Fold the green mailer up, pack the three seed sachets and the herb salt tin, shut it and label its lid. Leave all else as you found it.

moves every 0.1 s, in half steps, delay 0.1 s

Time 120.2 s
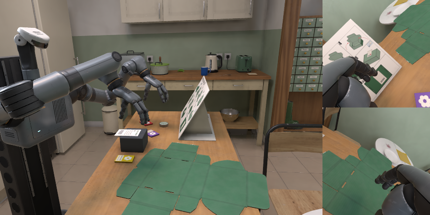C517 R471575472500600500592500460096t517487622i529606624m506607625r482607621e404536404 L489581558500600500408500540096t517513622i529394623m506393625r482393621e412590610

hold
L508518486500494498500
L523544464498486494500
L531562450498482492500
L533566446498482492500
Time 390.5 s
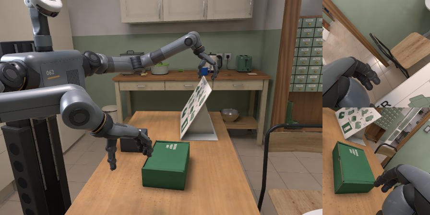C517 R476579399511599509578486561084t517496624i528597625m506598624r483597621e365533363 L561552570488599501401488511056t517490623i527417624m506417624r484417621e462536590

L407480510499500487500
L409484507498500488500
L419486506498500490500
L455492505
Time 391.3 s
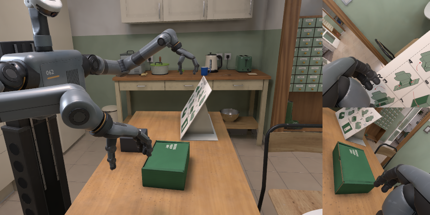C517 R476579400511599509578486561084t517496624i528597625m506598624r483597621e365533363 L537547573500600500401500511056t517490623i527417624m506417624r484417621e439543604

hold
hold
hold
L499500498
B496500500
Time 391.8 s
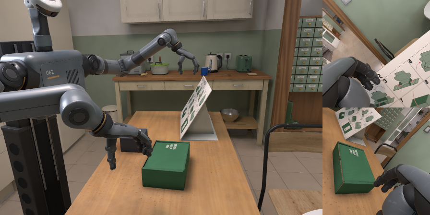C517 R476579400511599509578486561084t517496624i528597625m506598624r483597621e365533363 L537547573500600500401500511056t517490623i527417624m506417624r484417621e439543604

L498500501 B486500500
B472500500
R493496503500500500500 B460500500
B450500501
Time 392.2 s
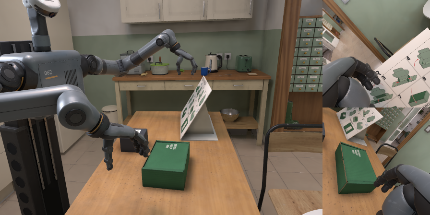C517 R472580401511599509578486561084t517496624i528597625m506598624r483597621e360533365 L533547575499600500401499511056t517490623i527417624m506417624r484417621e434543606

B443500501
B438500501
B437500500
B437500500
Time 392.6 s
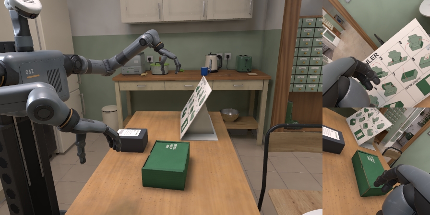C517 R449579410511599509578486561084t517496624i528597625m506598624r483597621e338533373 L509547584500600500401500511056t517490623i527417624m506417624r484417621e411543615

R498498501 B442500500
B450500501
B459500501
B471500500
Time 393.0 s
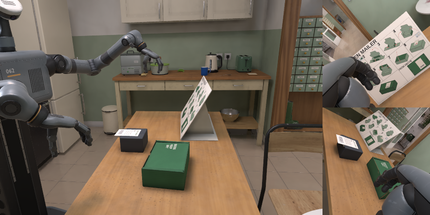C517 R424579420511599509578486561084t517496624i528597625m506598624r483597621e315533382 L484546593500600500401500511056t517490623i527417624m506417624r484417621e387543624

B484500500
hold
hold
hold
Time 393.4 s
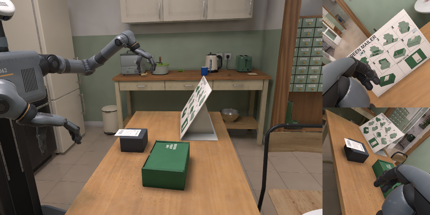C517 R417579423511599509578486561084t517496624i528597625m506598624r483597621e307533385 L477546596500600500401500511056t517490623i527417624m506417624r484417621e380543627

hold
hold
R501504542502512489500t500501500i500498500m500497500r500498500
R508512583504522477500t500507500i499492500m500492500r501492500
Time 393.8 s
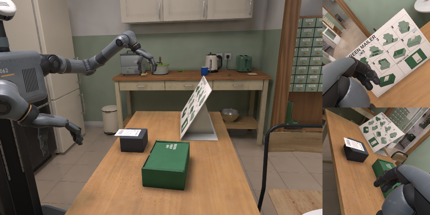C517 R417579422511599509578486561084t517496624i528597625m506598624r483597621e307533385 L478547596500600500401500511056t517490623i527417624m506417624r484417621e380543627

R508512600507522474500t500511500i499488500m500488500r501488500
R507508598509520473500t500510500i499488500m500488500r501488500e489588515
R507510598508520471500t500510500i499489500m500488501r501488500e494640534
R507510596506524472500t500510500i499488500m500488500r501488500e499666560
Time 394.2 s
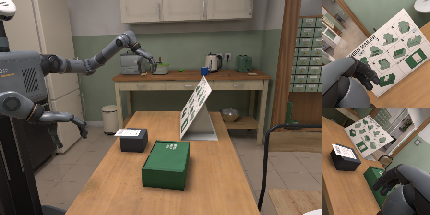C517 R420581441529595510582470548064t517506624i527586625m506587624r484586621e305542387 L478547596500600500401500511056t517490623i527417624m506417624r484417621e380543627

R508510600506526472500t500509500i499488500m500488500r501488500e503674591
R511508601508526469500t500509500i500495500m500494500r500495500e502662617
R511510603508526469500t500509500i500495500m500495500r500495500e498644640
R510512605506526470500t500503499i500496499m500498499
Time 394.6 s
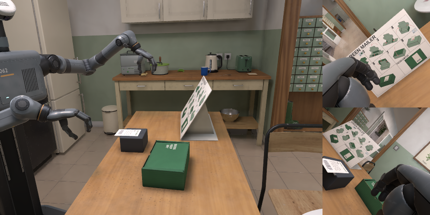C517 R422584462549587509581451531040t517516624i526573625m506573625r485573621e305577405 L478547596500600500401500511056t517490623i527417624m506417624r484417621e380543627

R509512603506526470500t501516496i499487497m500493498
R510512605506526470500t500503500i500499500m500498500
R510510605505524468500t501511498i500496499m500498500e476536657
R511510607506524470500t499495501i500506501m500502501e504516599
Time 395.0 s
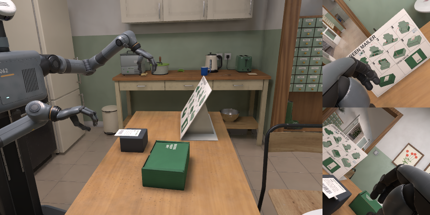C517 R424587485567574502573433512021t517528622i525564623m506568623r485571621e301599441 L478547596500600500401500511056t517490623i527417624m506417624r484417621e380543627

R513518606506524472500i500503501e541508546
R516524599506522472500t499494501e561506530
R520536576505516474500
R527554548503510484500
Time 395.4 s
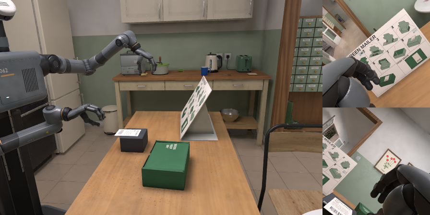C517 R427590507580559491559419497029t517524623i526570625m506570624r485571621e307601456 L478547596500600500401500511056t517490623i527417624m506417624r484417621e380543627

R529566521502504493500
R530570501
R524554495502500499500
R511526496
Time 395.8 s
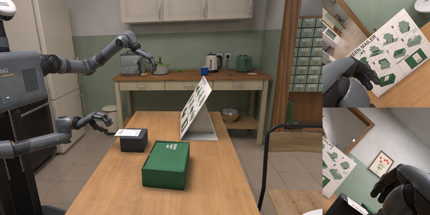C517 R434603513584553488552415493030t517524623i526570625m506570624r485571621e317601458 L478547596500600500401500511056t517490623i527417624m506417624r484417621e380543627

hold
hold
hold
R518502495
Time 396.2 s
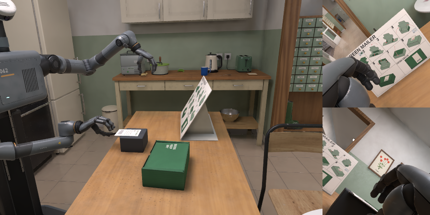C517 R435606513584553488552415492030t517524623i526570625m506570624r485571621e318601457 L478547596500600500401500511056t517490623i527417624m506417624r484417621e380543627

R532504494
R535504495
R530504495
R526502494
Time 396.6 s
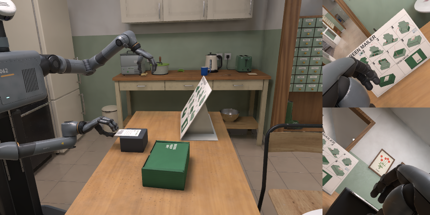C517 R440607512584553488552415492030t517524623i526570625m506570624r485571621e322600458 L478547596500600500401500511056t517490623i527417624m506417624r484417621e380543627

R522500496
R518498497
R518500497
hold
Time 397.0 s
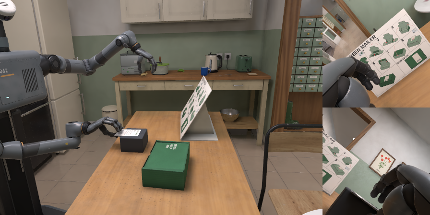C517 R445607511584553488552415492030t517524623i526570625m506570624r485571621e326599458 L478547596500600500401500511056t517490623i527417624m506417624r484417621e380543627

hold
R500498500
hold
Rt500502500i500497500m500498500r500497500
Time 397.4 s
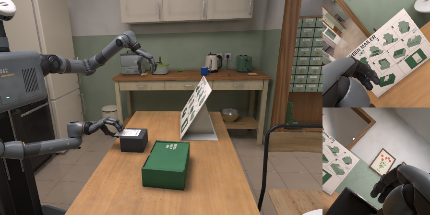C517 R447607511584553488552415492030t517524623i526570625m506570624r485571621e327599458 L478547596500600500401500511056t517490623i527417624m506417624r484417621e380543627

Rt500505500i499494500m500495500r500495500
Rr500495500
Ri499494499m500495500r500495500
Rt500503500i499494499m500495500r500495500
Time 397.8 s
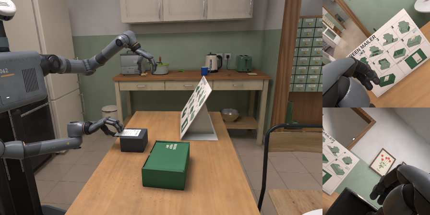C517 R447607511584553488552415492021t517528623i525564625m506566624r486566621e327599458 L478547596500600500401500511056t517490623i527417624m506417624r484417621e380543627

Rt500503500i499495500m500495500r500495500
Ri500496500m500495500r500495500
Rt500503500i500496500m500495500r500495500
Rt500503500i500495500m500495500r500495500
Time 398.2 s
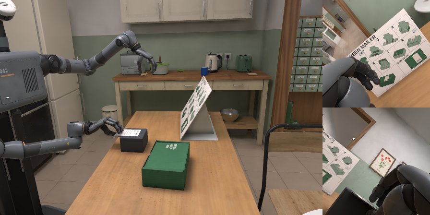C517 R447607511584553488552415492012t517530623i525559625m506560624r486560621e327599458 L478547596500600500401500511056t517490623i527417624m506417624r484417621e380543627

Rt500504500m500495500r500495500
Rt500504500i500495500m500495500r500495500
Rt500504500i500496500m500495500r500495500
Rt500504500i500499500m500499500
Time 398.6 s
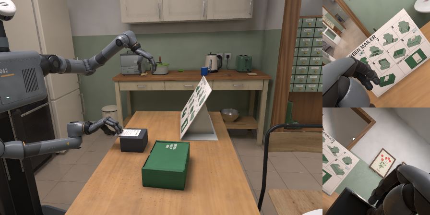C517 R447607511584553488552415492004t517534623i524554625m506555625r487554621e327599458 L478547596500600500401500511056t517490623i527417624m506417624r484417621e380543627

Rt500505500m500500499
Rt501505499i500496499m500497499r500495500
Rt501509497i499492497m500495498r500498499
Rt502512495i499489496m500493497r500496498
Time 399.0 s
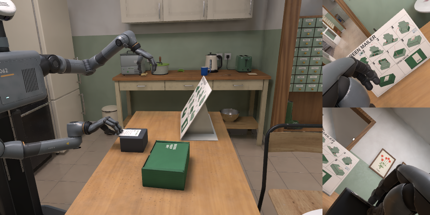C517 R447607511584553488552415492003t516535624i524554625m506555625r487552622e327599458 L478547596500600500401500511056t517490623i527417624m506417624r484417621e380543627

Ri499491496r500495498
Rr500497498
Rt501510497m500495498
Rr500497499
